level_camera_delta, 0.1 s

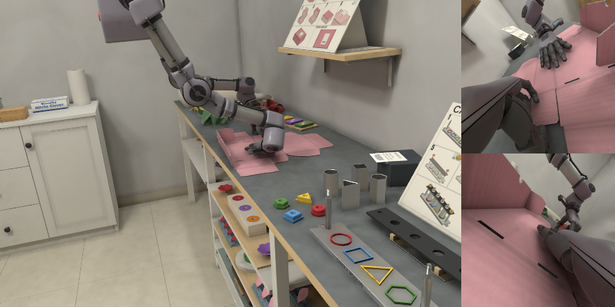R 72 562 1447, -6 94 33, -19 -34 92, 30, tips 56 104 74, 30 143 97, 5 154 102, -20 145 98, -44 121 87. L 95 517 1675, 6 99 -9, -54 10 84, 27, tips 15 -17 108, 23 -75 110, 5 -44 74, -11 -40 66, -27 -38 59. Base. Camera 1318, -3 33 94, 100 8 0

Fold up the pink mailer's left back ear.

R495507497495499500485t500500500i499498503m500486514r500499502l500499500 L499500495499500499499t500499501i500500500m500500499r500500499l500500499 B500500500
